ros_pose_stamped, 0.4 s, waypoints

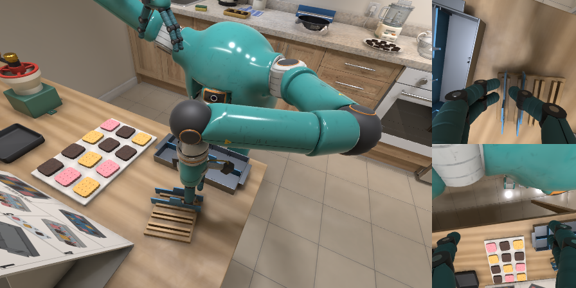R 226 -157 264, 0 0 -100, 0 100 0, 126, tips 0 -75 146, 12 74 147, -12 74 147. L 504 170 57, -11 -3 -99, 92 37 -11, 12, tips 0 15 145, 12 -14 147, -12 -14 147. Base. Camera 758 337 510, -65 -31 -69, -50 86 8
right_pose: {position: {x: 0.2259, y: -0.1574, z: 0.2644}, orientation: {x: 0.000, y: -1.000, z: -0.001, w: 0.000}}
right_gripper: {position: 0.1261}
right_thumb: {thumb_x: 0.0000, thumb_y: -0.0749, thumb_z: 0.1456}
right_index: {index_x: 0.0115, index_y: 0.0736, index_z: 0.1467}
right_middle: {middle_x: -0.0115, middle_y: 0.0736, middle_z: 0.1467}
left_pose: {position: {x: 0.5045, y: 0.1702, z: 0.0568}, orientation: {x: -0.561, y: -0.826, z: 0.044, w: 0.034}}
left_gripper: {position: 0.0120}
left_thumb: {thumb_x: 0.0000, thumb_y: 0.0152, thumb_z: 0.1454}
left_index: {index_x: 0.0115, index_y: -0.0138, index_z: 0.1467}
left_middle: {middle_x: -0.0115, middle_y: -0.0140, middle_z: 0.1469}
base: {forward: 0.0000, left: 0.0000, turn_left: 0.000}

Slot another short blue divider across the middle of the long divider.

right_pose: {position: {x: 0.2259, y: -0.1575, z: 0.2644}, orientation: {x: 0.000, y: -1.000, z: -0.001, w: 0.000}}
left_pose: {position: {x: 0.5045, y: 0.1703, z: 0.0422}, orientation: {x: -0.561, y: -0.826, z: 0.044, w: 0.034}}
left_gripper: {position: 0.0119}
left_thumb: {thumb_x: 0.0000, thumb_y: 0.0153, thumb_z: 0.1453}
left_index: {index_x: 0.0115, index_y: -0.0137, index_z: 0.1468}
left_middle: {middle_x: -0.0115, middle_y: -0.0141, middle_z: 0.1470}
